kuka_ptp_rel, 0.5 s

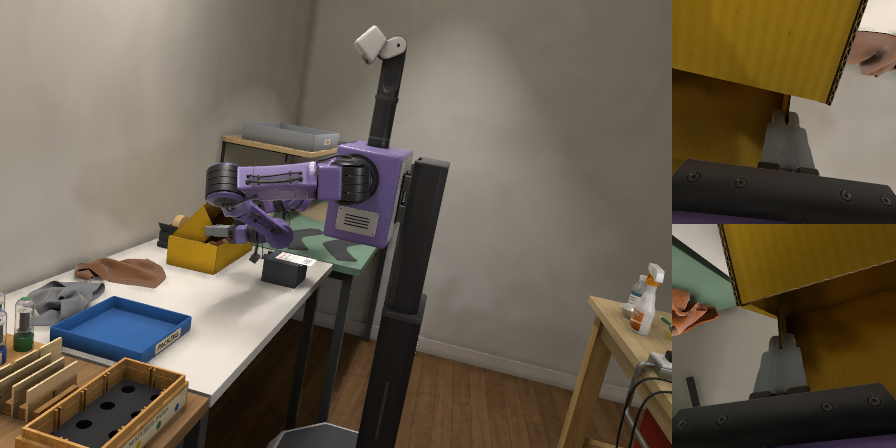R joints 99 67 47 136 -164 -79 135, 502 -234 136, 90 -2 -43, 6 100 7, 2. L joints 82 21 57 118 -140 -132 173, 494 56 130, 98 9 -15, -10 99 -6, 2. Torso joints 765. Base. Camera -161 1491 554, 19 -96 -22, -96 -23 17

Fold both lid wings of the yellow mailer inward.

R: PTP_REL {A1 3.53, A2 -1.30, A3 -3.60, A4 0.02, A5 0.50, A6 -0.30, A7 2.24}
R: GRIP(3.0)
L: PTP_REL {A1 -0.13, A2 0.08, A3 0.11, A4 -0.08, A5 -0.50, A6 0.36, A7 -0.64}
L: GRIP(3.0)
